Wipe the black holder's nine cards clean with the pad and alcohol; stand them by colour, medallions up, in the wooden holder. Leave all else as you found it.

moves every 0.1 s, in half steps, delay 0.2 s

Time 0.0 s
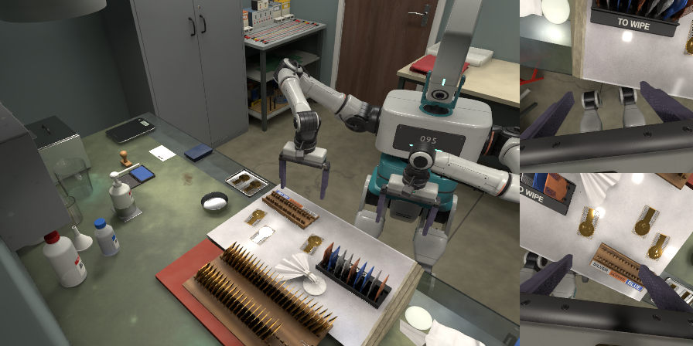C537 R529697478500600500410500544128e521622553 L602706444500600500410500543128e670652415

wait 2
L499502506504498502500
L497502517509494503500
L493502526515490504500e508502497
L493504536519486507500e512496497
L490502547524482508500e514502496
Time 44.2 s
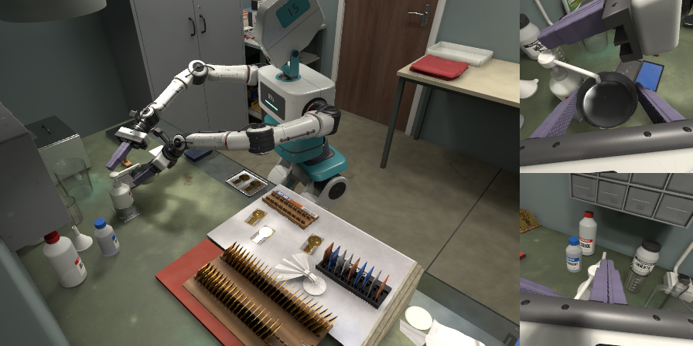C537 R353691515454533417412498548000e427647627 L377711530426565517523500597105e494651491

R450494605509538511507 L567498511
R458500607510536508500 L585498509
R470500604511534502508 L596500504500502500500e558484450
R505504598513526491500e508472552 L599496494500506500500
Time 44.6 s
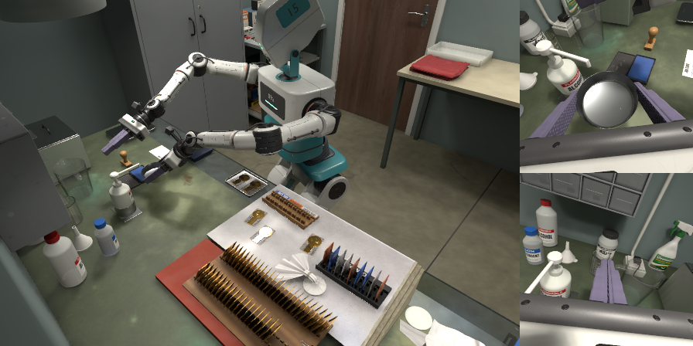C537 R342688538431534436429488570000e426643641 L388711532425564517522501597105e500648485

R543510589516518477500e513474566 L599494482501508497500
R568514584518514466500e516478571 L597490476501508497500
R581514578517512460503 L598490471501508497500
R585514578517510460500 L598490466500508500500
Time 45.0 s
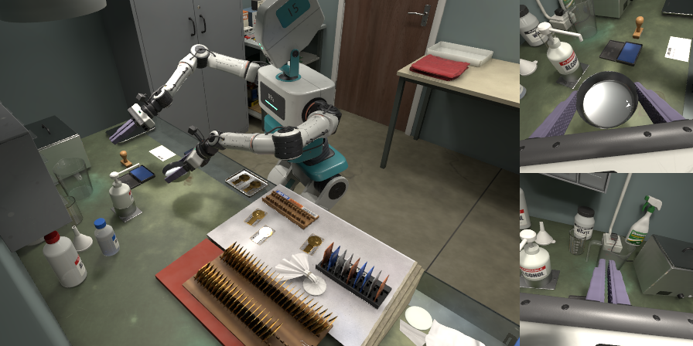C537 R346689559425547454442486580006e428638654 L410710530426564520526500597105e515645474

R586516580518510459500 L597490465500510500500
R586516580518512459500e524474539 L597492465499510498500
R588512578518512459504e523476535 L597490465501510497500
R589510580518512459500e520484534 L598488466502508499500
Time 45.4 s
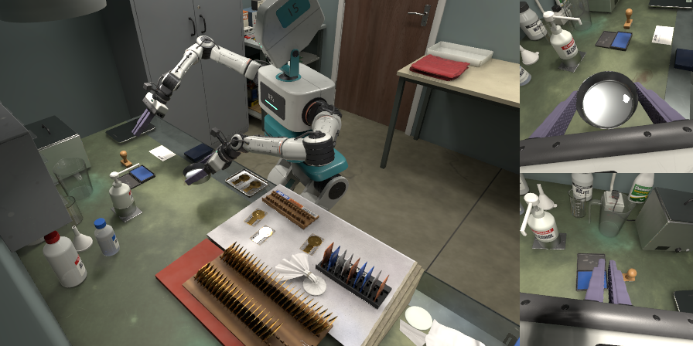C537 R364692577440573467445492583008e432632667 L432707522427564525532500595105e536644464

R589510580518510459500e518490534 L596488467500508500500e628540497
R589510580517510457500e518494531 L595490466499510498500e629558506
R585508578517512460500 L597490465499510498500e629564520
R571506563515510468500 L598490466500510500500
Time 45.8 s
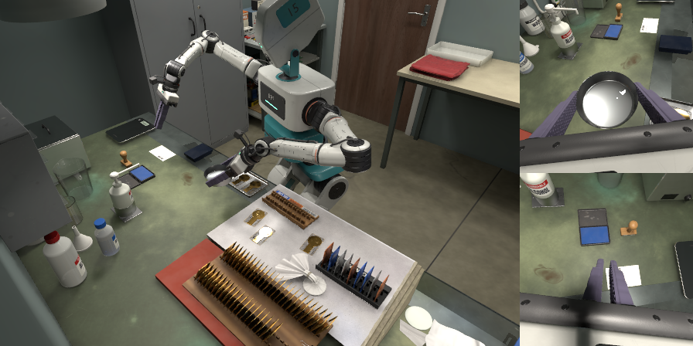C537 R384695595462591482450496587012e437629675 L453705515429564529538500593105e563649461

R550504543511508476503 L598490466500510500500
R526502521506504487500 L598490466501510497500
L596490467501510497500e589578566
L585490472500510500500
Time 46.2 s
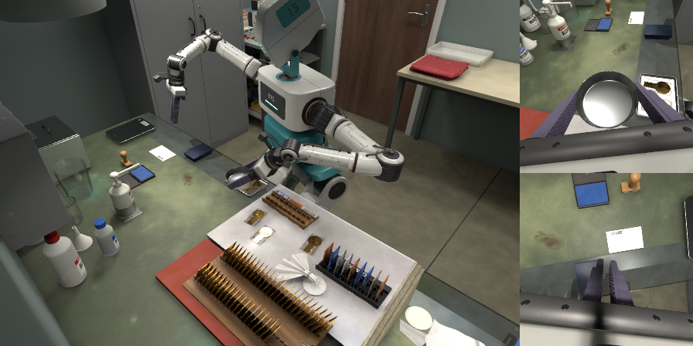C537 R398696607481598492455499590012e440629681 L474702508431564534544500590105e591664469

R500502500500500500503 L571490477500508500500
R498502501 L553494482502506499500
L536496488
L517498493500502500500
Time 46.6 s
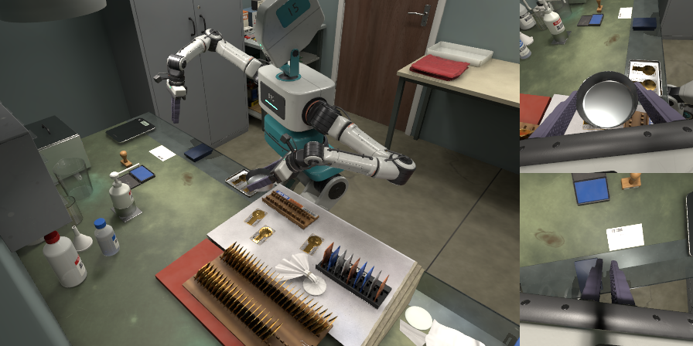C537 R398696607482598493455499589015e440629681 L491700502433564537549500587105e607678482

hold
hold
hold
hold
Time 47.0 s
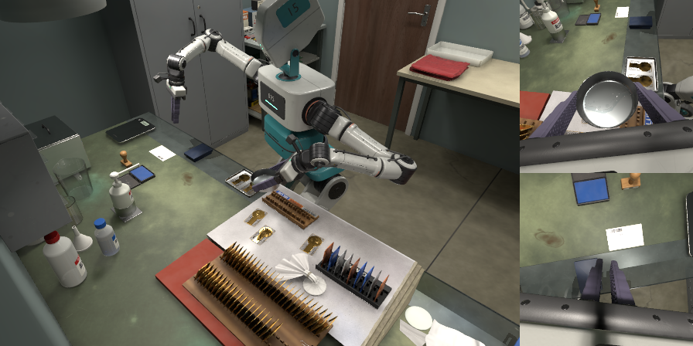C537 R398696607482598493455499589015e440629681 L495700501434564538550500587105e610681486

hold
B500500499
B497500495
B493500488
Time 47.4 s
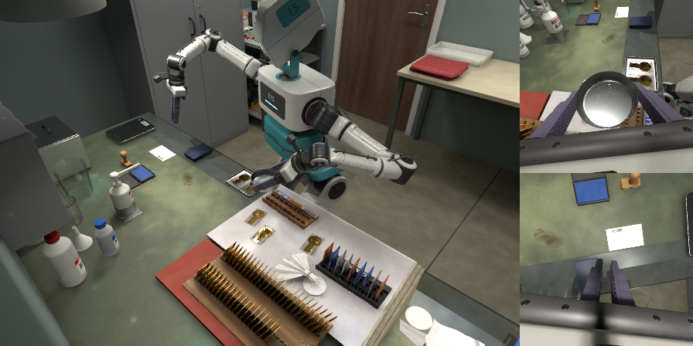C537 R398696607482598493455499589015e440629681 L495700501434564538550500587105e610681486

B489500480
R501498502 B485500472
B480501464
R501500502500502500500 B476501456
